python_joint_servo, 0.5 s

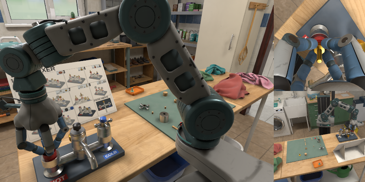R joints -18 -53 28 88 0 64 139, 358 456 122, 0 0 -100, 37 -93 0, 18, tips 0 -18 156, 18 0 157, 0 19 157, -19 0 157. Torso joints 570. Base. Camera -80 326 478, 87 -28 -41, -30 -95 2
arm.servo_j([-0.318, -0.920, 0.487, 1.538, 0.007, 1.118, 2.428])
arm.gripper.move(0.018)
arm.move_thumb(0.000, -0.018, 0.156)
arm.move_index(0.018, 0.000, 0.157)
arm.move_middle(0.000, 0.019, 0.157)
arm.move_ring(-0.019, 0.000, 0.157)
torso.move(0.570)
base.move(0.000, 0.000, 0.000)

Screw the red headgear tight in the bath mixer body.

arm.servo_j([-0.343, -0.892, 0.433, 1.486, 0.011, 1.225, 2.427])
arm.gripper.move(0.062)
arm.move_thumb(0.000, -0.043, 0.157)
arm.move_index(0.043, 0.000, 0.157)
arm.move_middle(0.000, 0.042, 0.158)
arm.move_ring(-0.044, 0.000, 0.157)
